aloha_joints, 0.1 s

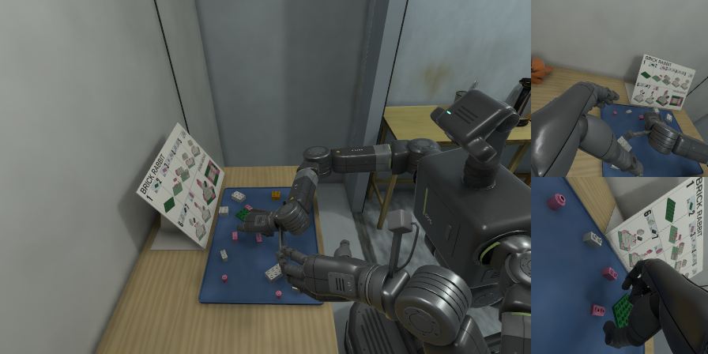R joints 93 17 -82 87 30 -109 62, 618 -130 55, 2 -48 -88, 97 -22 14, 34, tips 16 10 118, 16 74 107, 6 44 74, -10 41 66, -21 39 60. L joints 86 54 -28 109 93 -77 75, 501 167 336, 0 -84 -54, -100 -3 4, 96, tips 15 12 123, 21 -106 124, 4 -106 125, -13 -107 122, -28 -104 102. Torso joints 165. Camera 597 504 789, -3 -78 -62, -99 8 -6
[1.508, 0.936, -0.495, 1.900, 1.616, -1.339, 1.316, 1.00, 0.015, 0.012, 0.123, 0.021, -0.106, 0.124, 0.004, -0.106, 0.125, -0.013, -0.107, 0.122, -0.028, -0.104, 0.102, 1.623, 0.300, -1.424, 1.522, 0.528, -1.904, 1.087, 0.35, 0.016, 0.010, 0.118, 0.016, 0.074, 0.107, 0.006, 0.044, 0.074, -0.010, 0.041, 0.066, -0.021, 0.039, 0.060, 0.165]

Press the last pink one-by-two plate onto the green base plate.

[1.508, 0.936, -0.495, 1.900, 1.616, -1.339, 1.316, 1.00, 0.015, 0.012, 0.123, 0.021, -0.106, 0.124, 0.004, -0.106, 0.125, -0.013, -0.107, 0.122, -0.028, -0.104, 0.102, 1.598, 0.286, -1.378, 1.491, 0.506, -1.958, 1.218, 0.26, 0.016, 0.019, 0.106, 0.016, 0.071, 0.107, 0.006, 0.044, 0.075, -0.010, 0.040, 0.065, -0.021, 0.039, 0.059, 0.165]
